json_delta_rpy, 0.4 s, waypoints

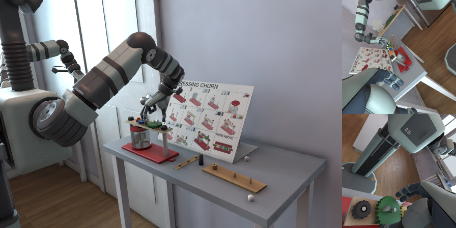R 474 -99 153, 0 0 -100, -80 60 0, 58, tips 13 5 105, 20 76 106, 5 76 105, -8 36 47. L 416 378 228, 1 -1 -100, -17 99 -1, 46, tips 13 -10 104, 20 -68 105, 5 -69 105, -8 -34 56. Base. Camera -184 -902 469, 66 70 -27, 72 -69 -7

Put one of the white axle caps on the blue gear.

{"right": {"position": {"x": -4.3, "y": -36.7, "z": 32.6}, "rotation": {"roll": 0.1, "pitch": 0.0, "yaw": -6.7}, "grip": 0.62, "thumb": {"thumb_x": -0.7, "thumb_y": 5.6, "thumb_z": 0.1}, "index": {"index_x": 0.0, "index_y": -4.7, "index_z": 0.0}, "middle": {"middle_x": 0.0, "middle_y": -6.5, "middle_z": 0.0}, "ring": {"ring_x": 0.0, "ring_y": -2.3, "ring_z": 8.6}}, "left": {"position": {"x": -0.4, "y": 0.3, "z": 0.0}, "rotation": {"roll": 0.1, "pitch": 0.0, "yaw": 0.0}, "thumb": {"thumb_x": 0.2, "thumb_y": 0.6, "thumb_z": 0.0}, "index": {"index_x": 0.0, "index_y": -0.1, "index_z": 0.0}, "ring": {"ring_x": 0.0, "ring_y": 0.0, "ring_z": -0.6}}}
